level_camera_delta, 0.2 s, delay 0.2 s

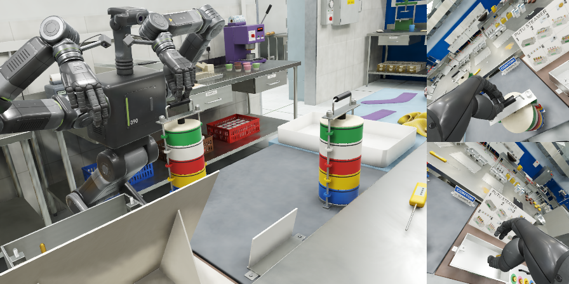R -301 206 796, 0 100 0, 58 0 -81, 47, tips 15 16 125, 23 77 125, 6 78 125, -10 40 66, -22 39 59. L -119 215 987, 0 100 -1, -69 1 72, 0, tips 15 -41 124, 24 -53 125, 6 -53 123, -10 -40 65, -21 -39 59. Base. Camera 542, -3 34 94, 100 9 0

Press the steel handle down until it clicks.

R500500500500500500501t500500500i500500500m500499500r500501500l501500500 L499503502502500501500t500500499i500497500m500498502r500500499l500500498 B500500500
